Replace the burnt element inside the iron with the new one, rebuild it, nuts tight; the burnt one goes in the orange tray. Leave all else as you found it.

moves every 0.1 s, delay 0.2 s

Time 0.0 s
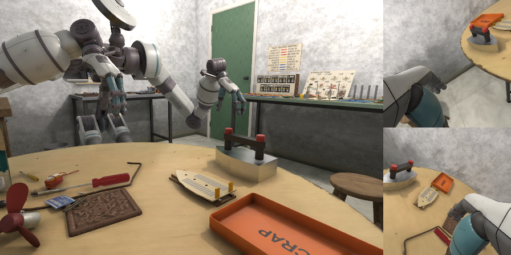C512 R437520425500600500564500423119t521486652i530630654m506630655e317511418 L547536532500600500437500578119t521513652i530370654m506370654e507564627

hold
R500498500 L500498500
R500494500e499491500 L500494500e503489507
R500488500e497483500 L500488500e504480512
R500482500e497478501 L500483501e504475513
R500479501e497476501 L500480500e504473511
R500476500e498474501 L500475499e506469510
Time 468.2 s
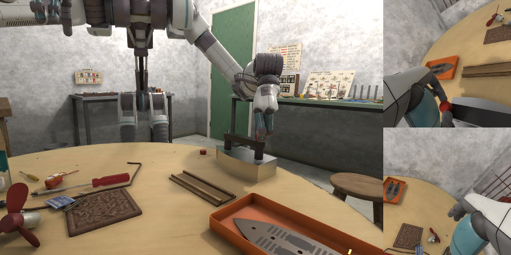C512 R422466391500600500525500403119t521486652i530630654m506630655e308447442 L552542412503600501531499595010t525464633i526422635m509446582e572506547

L499500498500549501500
L499500499501552501500
L498499499502556501500
L499499499501544501500
L500499499501521501500
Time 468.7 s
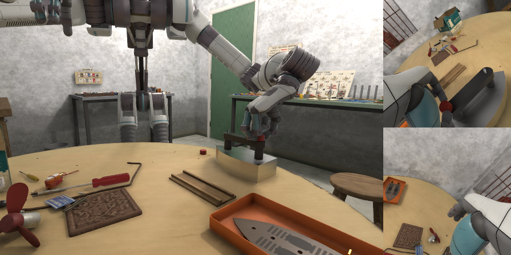C512 R422466391499600500525500403119t521486652i530630654m506630655e308447442 L551542412501600499594499533010t525464633i526422636m509445579e578496528

hold
hold
Lm500499499
L501499499501501500500t500498499i501503498
L500499499501502500500t501500500i500501500m500501500
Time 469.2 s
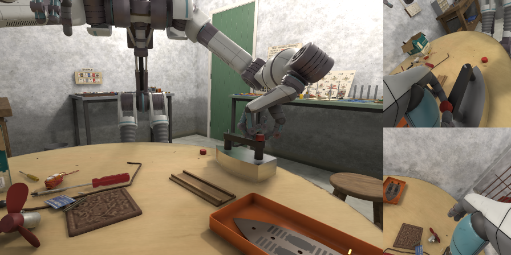C512 R422466391500600500525500403119t521486652i530630654m506630655e308447442 L551542412500600499600500494010t525464633i526422636m509445579e576493516

L500499500500502500500t500501500i500499500m500501501
L500499500500498500500
L501500500501477499500t499502500i500499500
L502501500500455499500t500502500i500499500
L502501502499446500500t500506500i499495499m500500501e503517555
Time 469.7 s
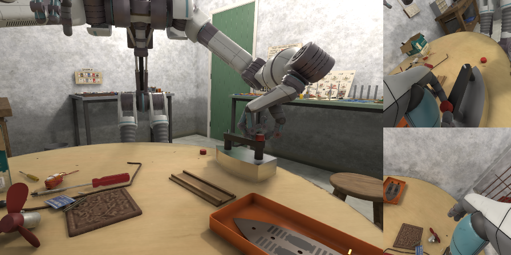C512 R422466391500600500525500403119t521486652i530630654m506630655e308447442 L551542412500600500600500493012t526465633i526420636m509445579e576493515

L502499503499447501500t499504500i499494499m500501507
L501499502498449500500t499502500i499496499m500500507e489522547
L500500501498451500500t499499500m500500508e476531539
L499501502499452500500m500500507
L500500502499452499500e468530522
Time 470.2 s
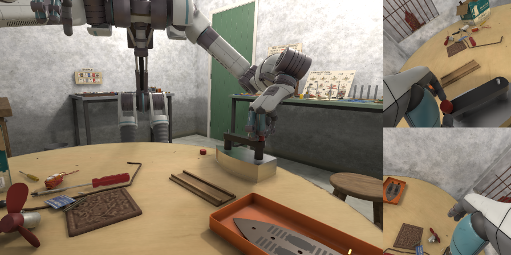C512 R422466391500600500525500403119t521486652i530630654m506630655e308447442 L552542412500600501567499575020t525470633i525415635m509446585e576501539

L500500502499451498500m500500503
L499501502499449499500m500500502
L499499502500447498500
L498500502500444498500t500497500i500504500
L498499501500442498500t500493500i501507500
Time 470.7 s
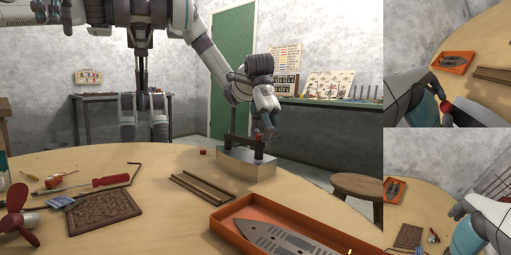C512 R422466391500600500525500403119t521486652i530630654m506630655e308447442 L552542413498600500481499598019t524469633i525415635m509446592e557518549

L498499501501455498500t500490500i501510500
L498499500501478497500t500501500i500501500
L500500500501493498500t500501499i500500499m500500498
L500501501501497499500t502498498i501503497m500501496
L500501500501514499500t501496498
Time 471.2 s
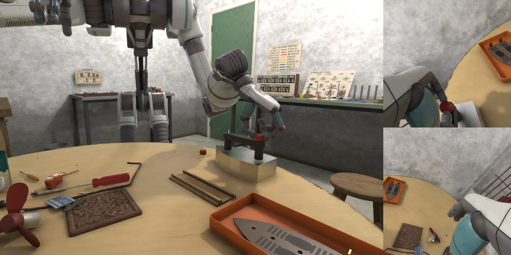C512 R421466391500600500525500403119t521486652i530630654m506630655e308447442 L551542413499600499415499553011t523464634i526420636m509446593e530530536

L500501499501539499500t501494498i501505498m500500496
L501500499500553500500t500495499i501505499m500500496
L502500499499555502500m500500496
L501500498499554502500m500500496
L500500498500552502500i501506498m500500496
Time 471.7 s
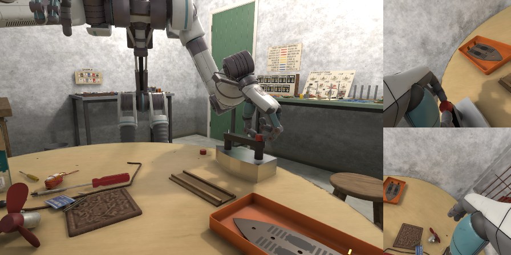C512 R421466391500600500525500403119t521486652i530630654m506630655e308447442 L552542413501600501447500585010t525464632i526421634m509446587e544525544

L500500498500550502500t500495499m500500496
L500500498500549503500e537468487
L500500499500548503500m500499497
L499500498500548502500
L499500498500550502500e508484459
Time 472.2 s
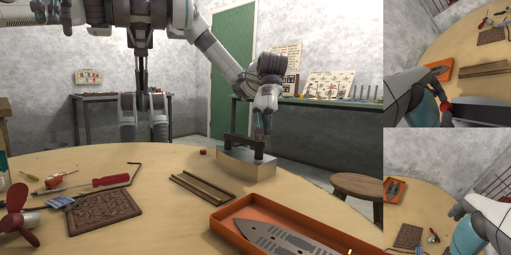C512 R422466391500600500525500403119t521486652i530630654m506630655e308447442 L552542412502600501540498592009t524464633i527421635m509446581e572506546

L499500498501553502500t500495498m500498499
L498500499501556502500
L498499499501551501500t500497499i500504499m500499500
L499499499501531501500t500499500i500501500m500501500
L500499499501512500500t500501500i500499500m500502501
